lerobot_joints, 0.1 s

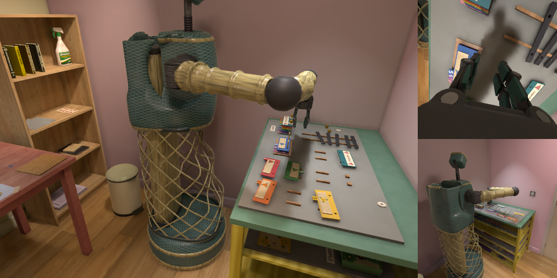R joints 92 35 84 113 -90 -85 -9, 648 -26 133, -1 0 -100, 100 -4 -1, 40. Torso joints 708. Base. Camera 470 -1342 632, -20 88 -43, 97 23 0
{"j1.pos": 92.0, "j2.pos": 34.6, "j3.pos": 84.0, "j4.pos": 113.2, "j5.pos": -90.0, "j6.pos": -84.9, "j7.pos": -9.4, "grip.pos": 35, "t1.pos": 707.7, "forward.pos": 0.0, "left.pos": 0.0, "turn_left.pos": 0.0}

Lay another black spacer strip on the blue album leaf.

{"j1.pos": 90.6, "j2.pos": 29.6, "j3.pos": 84.8, "j4.pos": 105.5, "j5.pos": -91.2, "j6.pos": -85.1, "j7.pos": -14.4, "grip.pos": 35, "t1.pos": 716.1, "forward.pos": -0.1, "left.pos": 0.0, "turn_left.pos": 0.0}
